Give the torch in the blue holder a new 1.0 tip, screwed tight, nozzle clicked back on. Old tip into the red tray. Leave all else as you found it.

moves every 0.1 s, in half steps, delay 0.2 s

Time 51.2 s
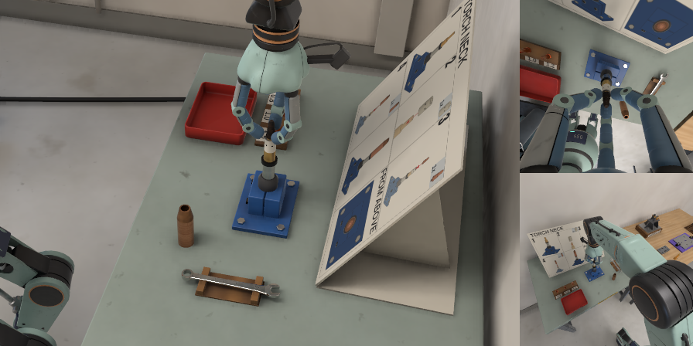C543 R509688473500600500453500412016t500484647i514508647m486508647e428602493

R500500500500610500500
R500500500500604500500
R500500500499566498500
R500500500499522498500
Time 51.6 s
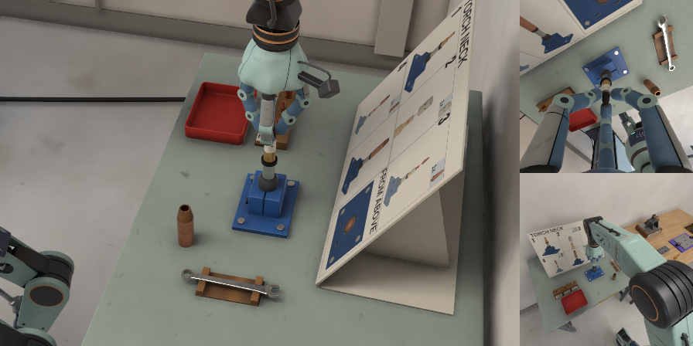C543 R509688473500600500404500473016t500484647i514508647m486508647e428602493

R500500500500504500500
hold
Rt500505500i495497500m505497500
hold
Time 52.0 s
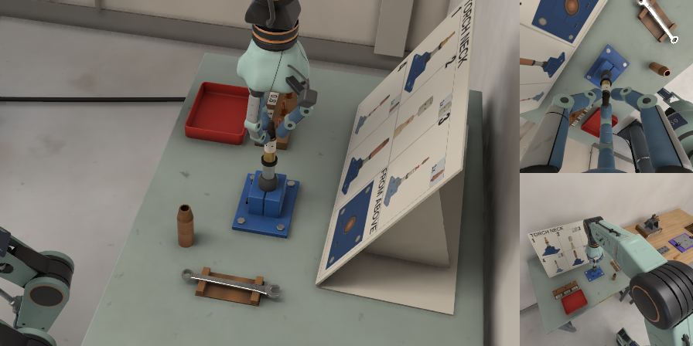C543 R509688473500600500400500503016t500484647i514508647m486508647e428602494

Rt500505500i495497500m506497500
Rt500500499i495497499m504498499
Rt500504498i496497498m505497497
Rt500508496i491495494m510494494
